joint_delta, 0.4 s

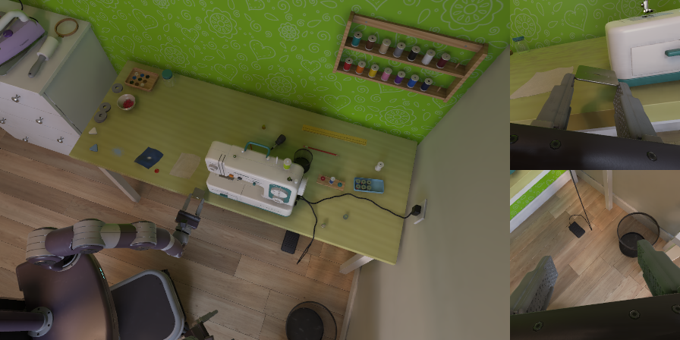R joints 24 4 36 120 130 29 22, 461 -273 202, 70 10 -71, 14 -99 0, 94. L joints -17 76 33 66 63 -89 155, 550 248 35, 69 72 2, 68 -64 -35, 47. Torso joints 672. Base. Camera 574 -309 1464, 17 36 -92, 90 -43 -1

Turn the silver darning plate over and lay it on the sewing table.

R500497513492503502497500 L498500605365490505671495 T503 B500500500
